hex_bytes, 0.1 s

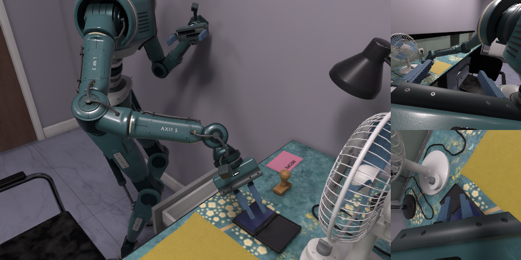R 147 524 509, 49 75 -45, -87 44 -22, 21. L -38 244 1059, -27 7 -96, -94 21 28, 110. Camera 1373, 0 50 86, 100 0 0

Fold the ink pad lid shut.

7EC7D68438058595B4CFD800800800800800800000
